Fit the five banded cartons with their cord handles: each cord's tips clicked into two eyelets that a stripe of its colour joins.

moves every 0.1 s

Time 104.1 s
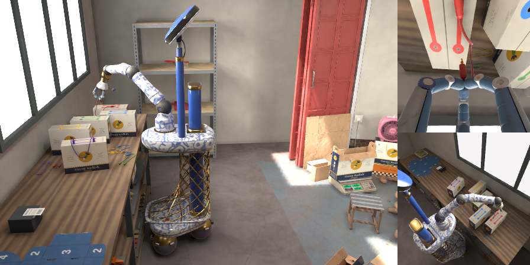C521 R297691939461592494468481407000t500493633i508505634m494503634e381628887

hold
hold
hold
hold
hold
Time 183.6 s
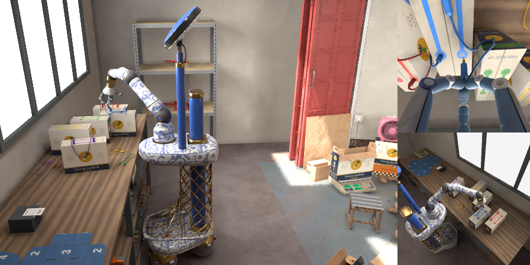C521 R321694903470595500453485413001t500493634i507506635m492505631e386626835

R498516502
R496514501
R496510501
R497506501
R498503500
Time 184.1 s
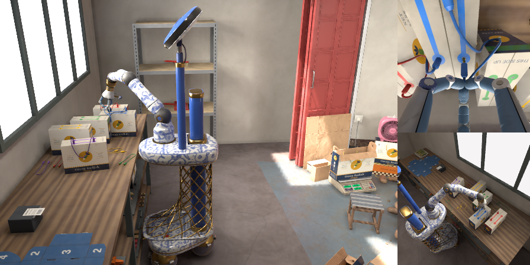C521 R320700904470595500453485413001t500493634i507506635m492504631e384628837

R500501500
R503501500
R505500501
R506500501
R506501501
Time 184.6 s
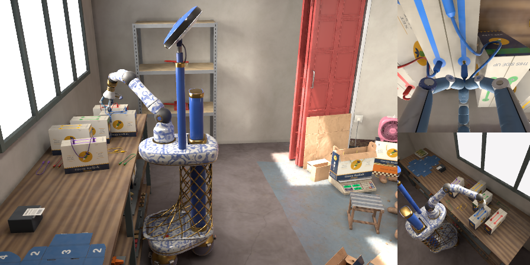C521 R322701904470595500453485413001t500493634i507506635m492505631e384627837

R505501501
hold
hold
hold
hold
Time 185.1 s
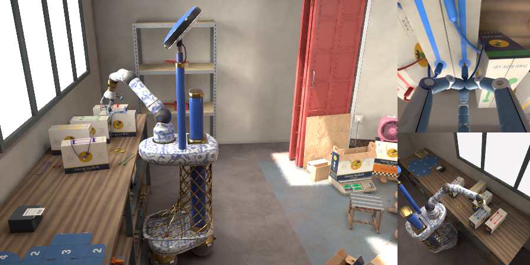C521 R323701904470595500453485413001t500493634i507506635m492505631e385627836

hold
hold
hold
hold
hold
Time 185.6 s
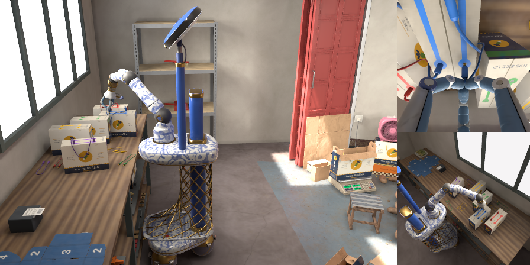C521 R322701904470595500453485413001t500493634i507506635m492505631e385627836

hold
hold
hold
hold
hold
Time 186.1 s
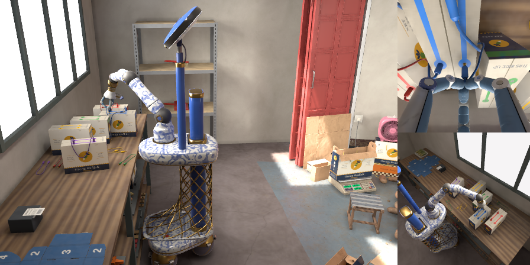C521 R322701904470595500453485413001t500493634i507506635m492505631e385627836

R500502500t500507495i491493493m503499498
R500505500t500508494i489492491m505497496
R500508500i489491491
R500511500t500508494
R500513500t500508494i489491491m505497496
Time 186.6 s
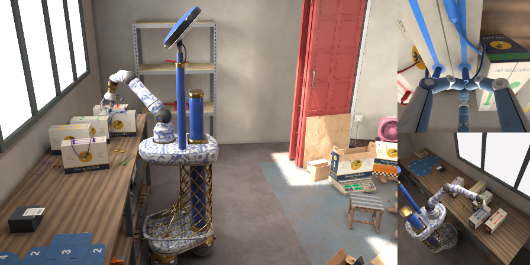C521 R323704904470595500453485413000t500494633i506506634m493504630e384627837

R500513500t500510493i487490489m507496495
R501511500t500511492i486489487m508495493
R500509500t500511492i485488487m510494492
R500507500t500512491i483487485m512494490
R500505500t500513490i482486484m513493489
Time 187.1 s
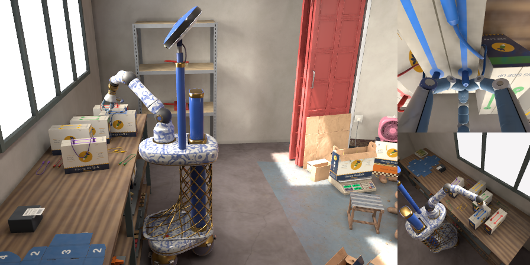C521 R323707904470595500453485413000t500495632i506507632m492504630e384628837

hold
hold
R500503500t500511492i484487486m512494490e497502498
R500500500t500501496i493493493m504498496
R500500500t500491500i505500499m495503501
Rt500487501i509502500m492505502
